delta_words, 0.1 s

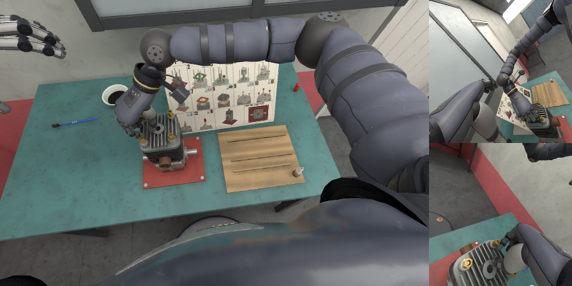R -185 470 272, -1 100 0, -79 0 -61, 7, tips 15 30 125, 16 60 125, 7 43 74, -10 40 66, -21 39 59. L -294 248 237, 36 90 22, -78 43 -46, 96, tips 15 23 117, 21 -116 117, 4 -117 119, -12 -118 115, -28 -114 94. Base. Head -16 63. Camera 730, 0 89 45, 100 0 0

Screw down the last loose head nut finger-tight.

R left 18 near 20 tipaway 0 close 1t500501500i500496498m500500500r500500499l500500500 L near 1t501500500m500500500l499500500 B500500500 E500500
